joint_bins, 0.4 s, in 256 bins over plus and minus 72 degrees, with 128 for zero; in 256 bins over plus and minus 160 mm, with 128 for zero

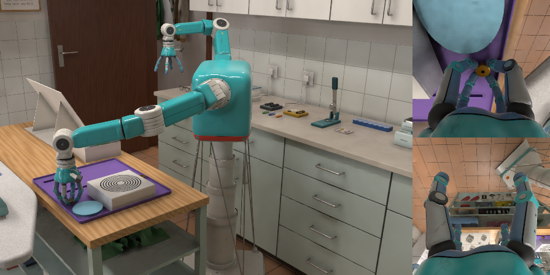R joints -1 127 15 113 -52 86 117, 326 -419 288, 0 0 -100, 0 100 0, 126, tips 0 -73 123, 72 0 123, 0 72 123, -72 0 123. L joints 56 69 -60 42 -88 80 76, 490 636 19, 0 0 -100, -3 100 0, 24, tips 0 21 124, 17 0 123, 0 -16 124, -21 0 123. Torso joints 454. Base. Camera -89 1948 710, 8 -94 -32, -100 -9 1

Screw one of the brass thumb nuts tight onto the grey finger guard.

128 128 128 128 128 128 128 255 128 128 128 128 128 128 128 128 128 128 128 128 128 130 128 130 128 129 129 12 128 120 125 122 128 123 128 136 123 140 128 124 128 128 128 128
